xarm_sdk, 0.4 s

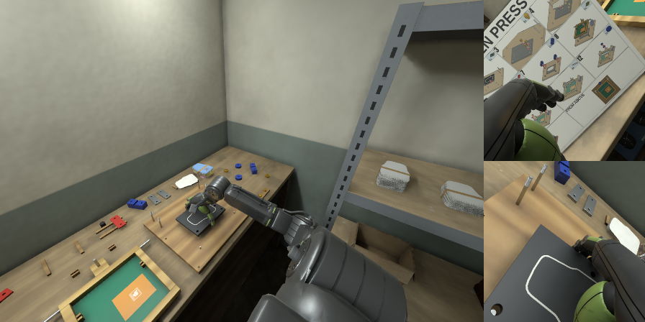R 509 -386 836, 0 1 -100, 100 1 0, 96, tips 17 -23 116, 21 120 115, 4 119 117, -13 119 114, -28 113 96. L 331 357 969, -1 -1 -100, -91 42 0, 96, tips 15 12 123, 21 -106 124, 4 -106 125, -13 -107 122, -28 -104 102. Base. Head -54 31. Camera 74 -73 1418, 50 -69 -52, -81 -58 0
right.set_servo_cartesian([508.9, -386.0, 835.7, 179.9, -0.4, 90.5])
right.set_gripper_position(850)
right.move_thumb(16.6, -23.4, 116.0)
right.move_index(20.9, 120.1, 114.7)
right.move_middle(4.0, 119.4, 116.6)
right.move_ring(-12.7, 118.8, 114.5)
right.move_little(-28.4, 113.1, 95.7)
left.set_servo_cartesian([331.1, 357.2, 968.9, 179.8, -0.4, -114.8])
left.set_gripper_position(850)
left.move_thumb(15.0, 12.0, 123.1)
left.move_index(21.1, -105.6, 124.2)
left.move_middle(4.0, -106.2, 125.3)
left.move_ring(-12.6, -106.9, 121.5)
left.move_little(-28.2, -104.4, 102.2)
base.move(0.0, 0.0, 0.0)
head.move(-54.3, 31.5)

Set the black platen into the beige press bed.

right.set_servo_cartesian([507.8, -385.5, 829.3, 180.0, -0.5, 90.5])
right.move_thumb(15.9, -8.5, 122.0)
right.move_index(21.1, 114.0, 117.7)
right.move_middle(3.8, 114.9, 117.7)
right.move_ring(-12.2, 112.0, 117.3)
left.set_servo_cartesian([331.1, 357.2, 968.9, 179.9, -0.5, -114.8])
base.move(0.0, -0.1, 0.0)
